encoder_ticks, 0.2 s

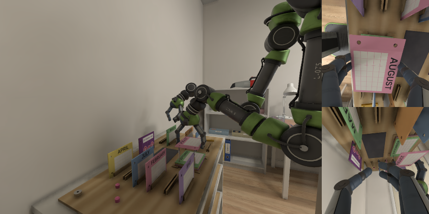R joints -2 14 103 32 -71 -160, 599 -57 185, -1 67 -74, -100 -1 1, 14, tips 0 -16 145, 12 15 147, -12 15 146. L joints -24 -5 123 -15 -81 -158, 446 88 109, -1 0 -100, 100 0 -1, 99, tips 0 59 146, 12 -58 147, -12 -57 147. Torso joints 644. Base. Camera 242 731 357, 48 -87 -11, -88 -48 -3
2027,2203,3224,2407,1238,227,14,0,-16,145,12,15,147,-12,15,146,1772,1986,3447,1872,1130,246,99,0,59,146,12,-58,147,-12,-57,147,644,0,0,2048

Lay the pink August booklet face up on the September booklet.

2028,2203,3224,2407,1238,227,15,0,-16,145,12,15,147,-12,15,146,1775,1982,3440,1880,1143,237,84,0,40,147,12,-42,148,-12,-41,148,644,0,0,2048
